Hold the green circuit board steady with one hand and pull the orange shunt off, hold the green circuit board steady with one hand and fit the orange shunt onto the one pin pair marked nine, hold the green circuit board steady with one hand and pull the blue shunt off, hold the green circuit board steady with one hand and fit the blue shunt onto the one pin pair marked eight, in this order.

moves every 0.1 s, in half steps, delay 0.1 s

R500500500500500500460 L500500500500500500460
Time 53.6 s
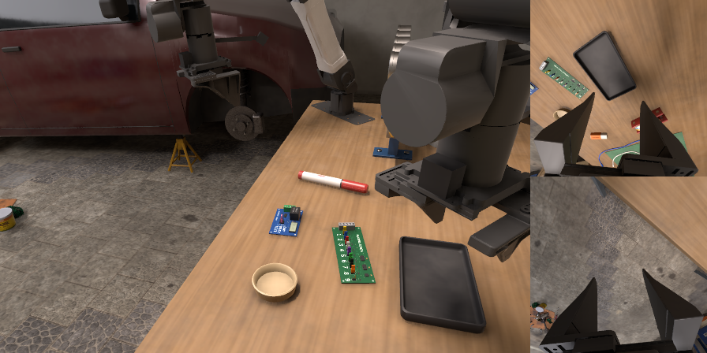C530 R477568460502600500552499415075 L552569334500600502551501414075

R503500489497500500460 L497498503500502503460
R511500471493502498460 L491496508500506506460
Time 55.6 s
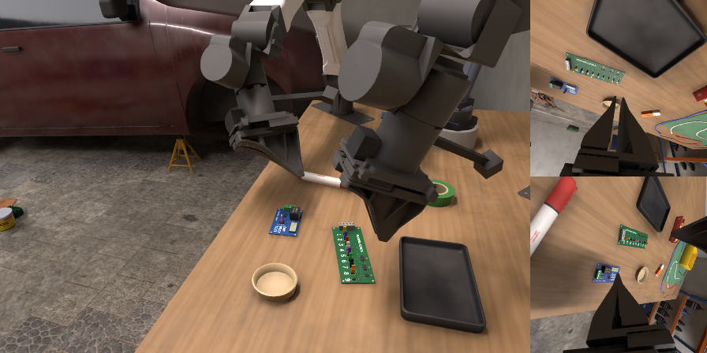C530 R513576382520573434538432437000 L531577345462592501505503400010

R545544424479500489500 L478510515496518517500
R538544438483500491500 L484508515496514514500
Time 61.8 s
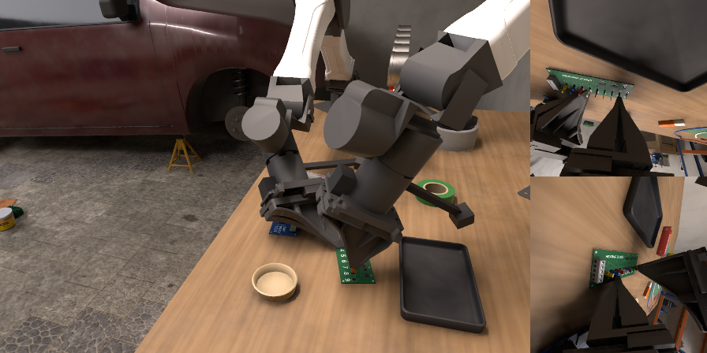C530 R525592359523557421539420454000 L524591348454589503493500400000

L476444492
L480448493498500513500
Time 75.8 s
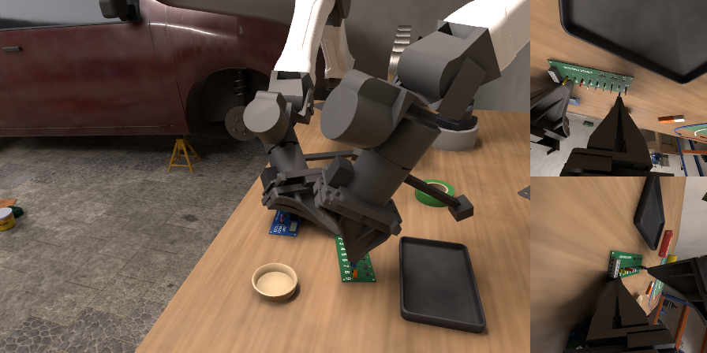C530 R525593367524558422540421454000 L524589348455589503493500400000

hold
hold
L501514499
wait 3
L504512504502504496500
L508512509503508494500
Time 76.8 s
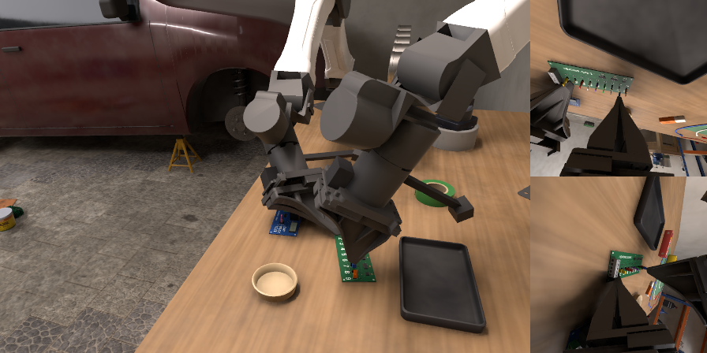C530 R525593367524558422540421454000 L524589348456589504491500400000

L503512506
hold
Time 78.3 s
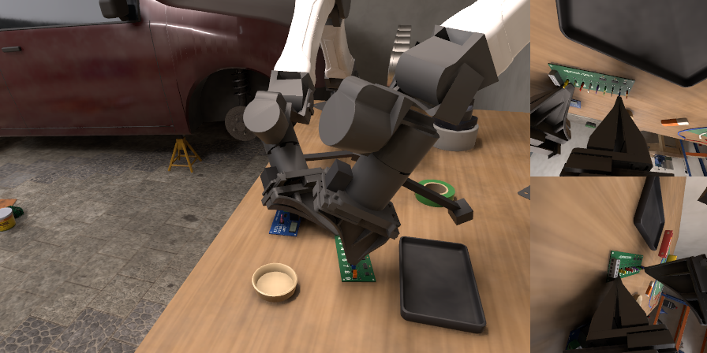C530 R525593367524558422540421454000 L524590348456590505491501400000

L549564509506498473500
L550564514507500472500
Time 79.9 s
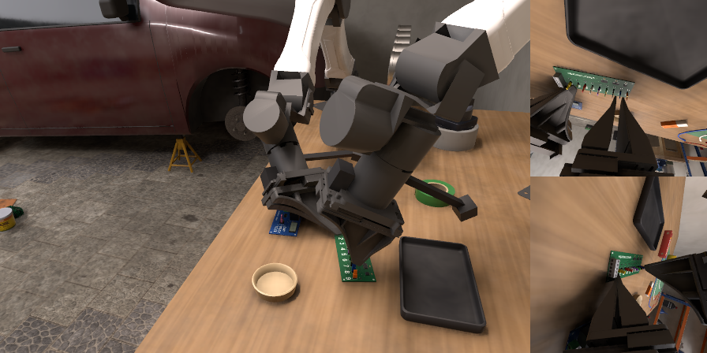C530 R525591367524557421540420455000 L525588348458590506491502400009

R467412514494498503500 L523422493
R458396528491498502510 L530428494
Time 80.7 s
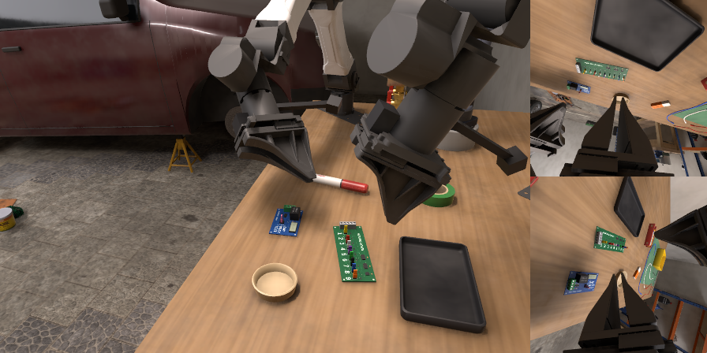C530 R514572377525557421541420455008 L535572347456590505491501400009

hold
hold
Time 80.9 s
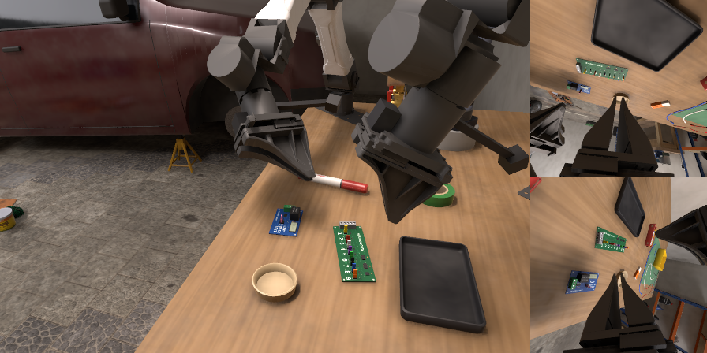C530 R514572377525557422541420455008 L535572347456590505491502400009

hold
hold
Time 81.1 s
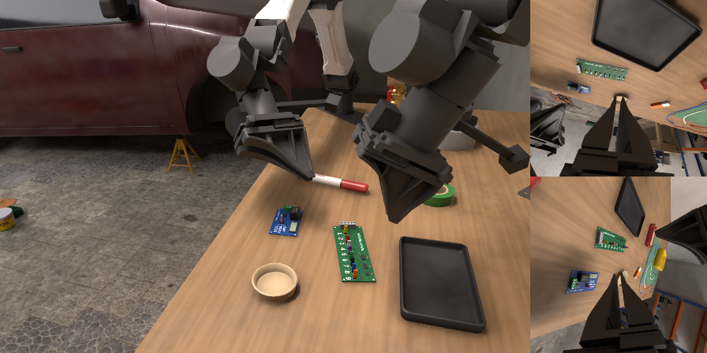C530 R514572377525557422541420455008 L535572347456590505491502400009

hold
hold
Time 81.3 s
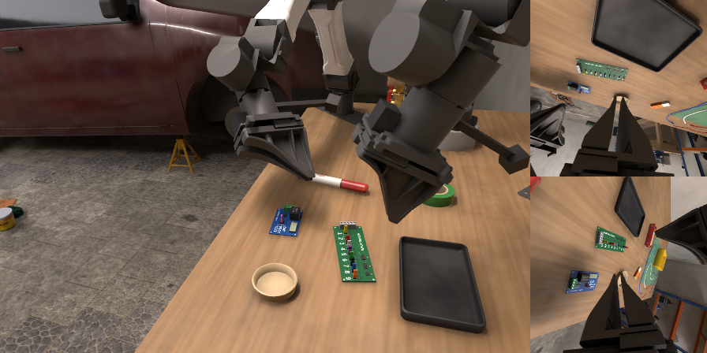C530 R514572377525557422541420455008 L535572347456590505491502400009

hold
hold
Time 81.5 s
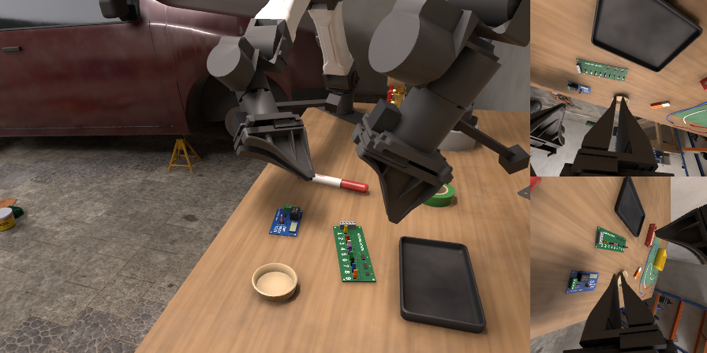C530 R514572377525557422541420455008 L535572347456590505491502400009

hold
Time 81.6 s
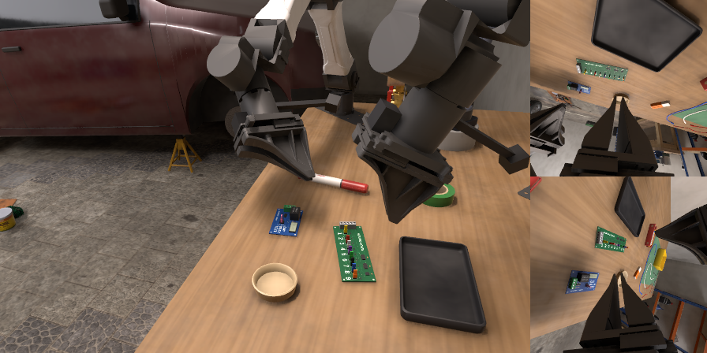C530 R514572377525557422541420455008 L535572347456590505491502400009

hold
hold
hold
hold
hold
hold
hold
hold
hold
hold
hold
hold
hold
hold
hold
hold
hold
hold
hold
hold
hold
hold
hold
hold
hold
hold
hold
hold
hold
hold
hold
hold
hold
hold
hold
hold
hold
L508496503
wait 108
done
